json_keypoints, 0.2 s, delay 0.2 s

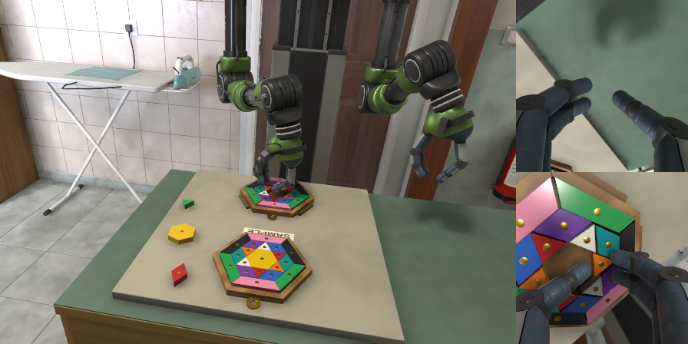R 381 -58 881, -18 -30 -94, -48 -80 35, 20, tips 0 -20 145, 12 18 146, -12 17 147. L 422 304 978, 0 -1 -100, 58 81 -1, 21, tips 0 20 145, 12 -19 147, -12 -18 147. Base. Camera 1164 6 1307, -89 -11 -45, -15 99 5
{"right": {"points": [402.0, -22.6, 993.5, 390.3, -42.2, 874.0, 370.7, -74.7, 888.0], "thumb": [0.0, -20.1, 145.1], "index": [11.5, 17.7, 146.5], "middle": [-11.5, 17.3, 146.9]}, "left": {"points": [422.3, 304.2, 1098.0, 433.9, 320.2, 977.9, 410.1, 286.9, 978.1], "thumb": [0.0, 19.5, 145.4], "index": [11.5, -18.6, 146.5], "middle": [-11.5, -18.3, 147.0]}, "base": [0.0, 0.0, 0.000]}

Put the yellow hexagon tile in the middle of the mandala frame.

{"right": {"points": [396.8, -32.2, 994.2, 385.4, -51.4, 874.5, 365.3, -84.6, 888.9], "thumb": [0.0, -20.0, 145.1], "index": [11.5, 19.3, 146.5], "middle": [-11.5, 18.3, 146.9]}, "left": {"points": [422.2, 304.2, 1098.0, 433.8, 320.3, 977.9, 409.9, 287.0, 978.1], "thumb": [0.0, 19.4, 145.3], "index": [11.5, -18.4, 146.5], "middle": [-11.5, -18.2, 147.0]}, "base": [0.0, 0.1, 0.000]}
